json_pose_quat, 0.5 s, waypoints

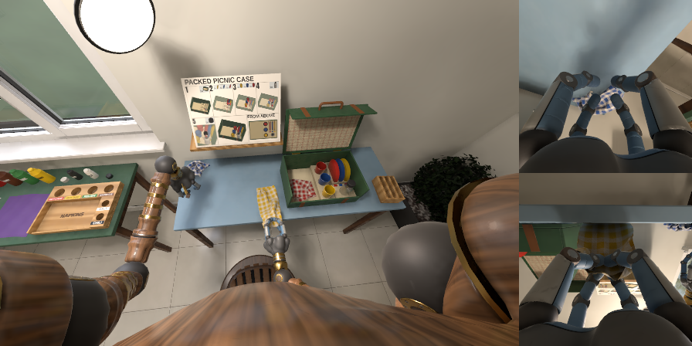R 383 -117 74, 99 -2 -16, 13 71 70, 6, tips 0 -15 174, 10 -3 172, -3 11 171, -10 0 171. L 615 322 136, 18 -1 -98, -92 36 -17, 36, tips 0 28 179, 28 0 179, 0 -28 179, -28 0 179. Base. Camera 102 -8 1006, 53 -7 -84, -13 -99 0
{"right": {"position": [0.383, -0.117, 0.074], "rotation": [0.601, 0.298, 0.702, 0.240], "gripper": 0.006, "thumb": [0.000, -0.015, 0.174], "index": [0.010, -0.003, 0.172], "middle": [-0.003, 0.011, 0.171], "ring": [-0.010, 0.000, 0.171]}, "left": {"position": [0.615, 0.322, 0.136], "rotation": [0.070, -0.561, 0.823, -0.054], "gripper": 0.036, "thumb": [0.000, 0.028, 0.179], "index": [0.028, 0.000, 0.179], "middle": [0.000, -0.028, 0.179], "ring": [-0.028, 0.000, 0.179]}, "base": [0.000, 0.000, 0.000]}

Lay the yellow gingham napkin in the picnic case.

{"right": {"position": [0.433, -0.118, 0.228], "rotation": [0.585, 0.303, 0.715, 0.233], "gripper": 0.000, "thumb": [0.000, 0.004, 0.160], "index": [-0.015, 0.000, 0.152], "middle": [0.000, -0.016, 0.150], "ring": [0.016, 0.000, 0.152]}, "left": {"position": [0.616, 0.322, 0.136], "index": [0.027, 0.000, 0.179]}}
